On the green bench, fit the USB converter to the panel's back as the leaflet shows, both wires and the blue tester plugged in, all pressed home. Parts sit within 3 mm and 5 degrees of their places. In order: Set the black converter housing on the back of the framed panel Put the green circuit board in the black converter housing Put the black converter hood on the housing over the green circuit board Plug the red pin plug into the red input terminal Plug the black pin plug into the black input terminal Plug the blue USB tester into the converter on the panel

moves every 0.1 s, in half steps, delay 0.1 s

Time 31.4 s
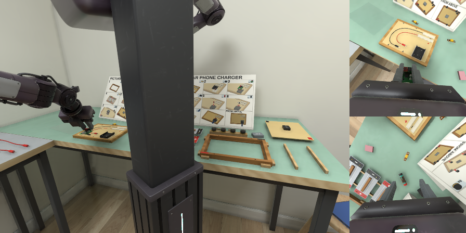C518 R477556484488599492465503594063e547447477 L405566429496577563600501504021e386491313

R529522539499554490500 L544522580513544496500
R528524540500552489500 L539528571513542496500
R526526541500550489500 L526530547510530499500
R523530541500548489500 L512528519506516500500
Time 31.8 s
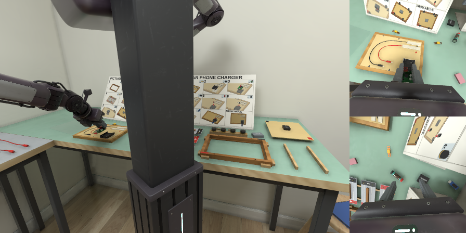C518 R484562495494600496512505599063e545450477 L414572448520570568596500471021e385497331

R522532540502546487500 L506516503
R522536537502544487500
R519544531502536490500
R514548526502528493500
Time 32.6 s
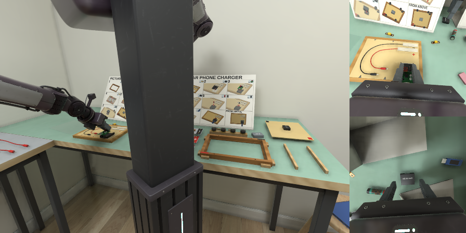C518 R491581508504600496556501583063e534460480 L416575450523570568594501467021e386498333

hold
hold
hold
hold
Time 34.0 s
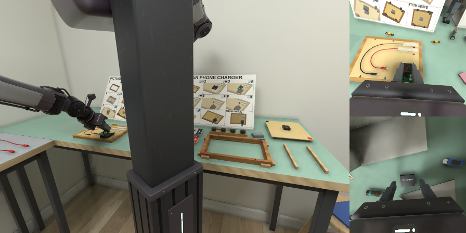C518 R491581507504600496556501583063e534460480 L416576451523570568594501467021e386498334

L505512514
L503512506500500500500e497500520
L499510499e491496514
L497510497e496498510
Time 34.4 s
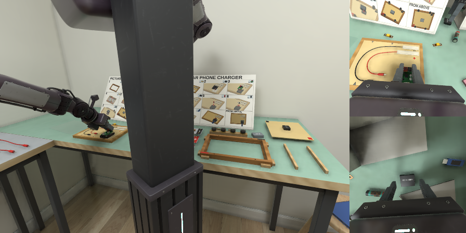C518 R491581508504600496556501583063e534460480 L417578455524570568594499467021e387499339

L500510497
hold
hold
R499498499
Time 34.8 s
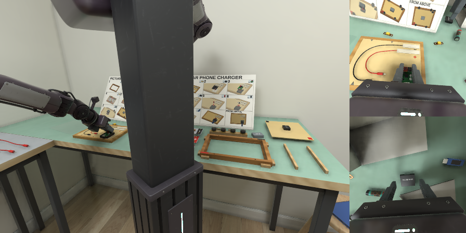C518 R491581507504600496556501583063e534460480 L417580455524569568594500467021e386499340

L500496497
hold
hold
hold
hold
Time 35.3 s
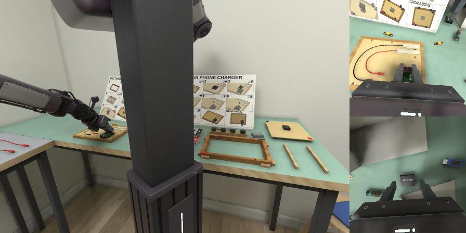C518 R491581508504600496556501583063e534460480 L417580455524570568594500467021e386499340

hold
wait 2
R503510494501500499500
R504522490
R503526492
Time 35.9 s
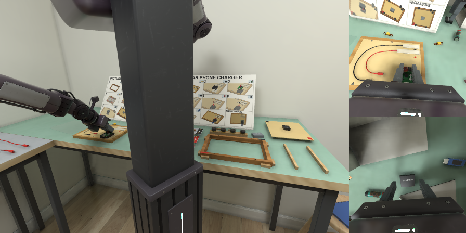C518 R492584507505600497556500583063e533462479 L417580455524570568594500467021e386499340

R501522496501500501460 L499498499500500500515
R500512497501500501460
R500502497500500500460
R499496499500500500460
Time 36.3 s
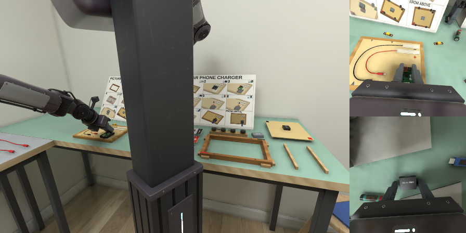C518 R492587507504600497556500583044e532464479 L417579455524570568594500467026e386499340

R499496499500500500460
R500498497501500499490
R500496497501500499490 L500496494
R500480497500500500490 L499480490
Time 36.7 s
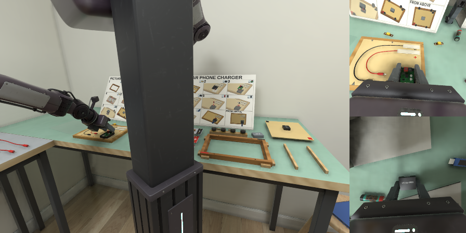C518 R492587507505600497556499583043e531463479 L417579455524570568594500467036e386499340

R499462496 L495462483
R495454486501494501500 L486444469500494500500
R488454473501486504500 L474436450499488501500
R478460463503480506500 L457444424497476503500
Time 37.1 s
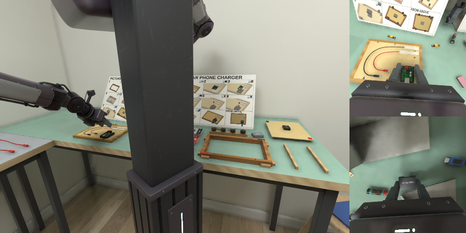C518 R491579505504600498553500584043e535460479 L414570450521570568596500470036e383496334

R472468454504476504500 L441456404497466503500
R470474449504472504500 L434468394499462501500
R470480449504470507500 L429478393500460500500e493444409
R465484447504468507500 L431486394499462499500
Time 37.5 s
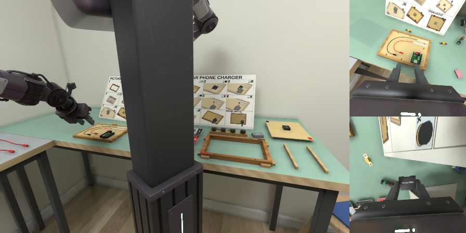C518 R484572495500600501536499593043e540456478 L401561429503572570600501495036e378486314

R465486444504468504500 L436490400499468499500
R461486443504466504500e489500505 L452490424500478500500
R457486441506464503500 L470492451500488500500
R451488441504462501500 L485496476
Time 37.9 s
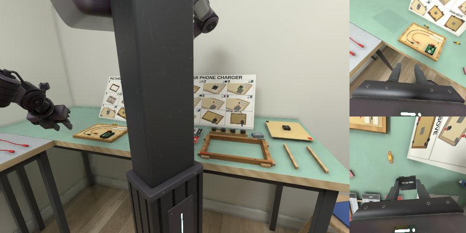C518 R476569483495600504511496599043e540455478 L389558411490572568599500516036e375472299

R446492438504458501500
R436494434506452500500 L500500497
R425496428506446497500
R412498429504444496500e401536513
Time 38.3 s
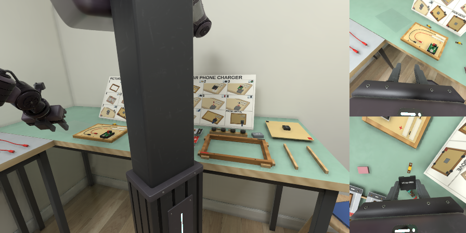C518 R463568469493600506476492597043e533460480 L388558409489572568599500517036e374470298

R405502434504442493500e382534508
R403506438503442492500e374532497
R402508442503444492500
R400510446503444492500
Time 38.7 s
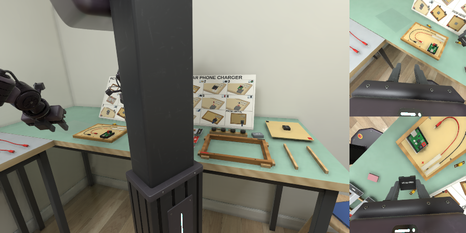C518 R438569453496600506432493573043e501469480 L387558409489572568599500517036e374469298

R403512449502446490500
R406516452499448490500
R413518459499454493500
R438522471499468496500
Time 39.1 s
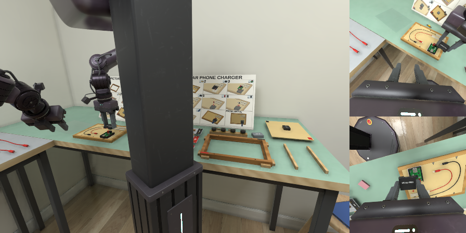C518 R417573443502600506408499540043e475472470 L387558409489572568599500517036e374469298

R468522484499482499500
R489514494
hold
hold
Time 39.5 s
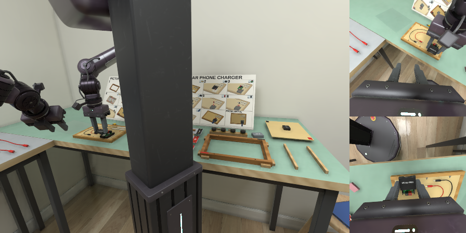C518 R412577441502600505406501533043e470473466 L387558408489572568599500517036e374470298

hold
hold
hold
R504498499
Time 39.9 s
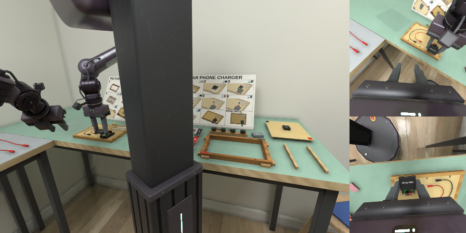C518 R412577441502600505406500533043e470473466 L387558409489572568599500517036e374469298

R506498500
hold
R504500501
hold
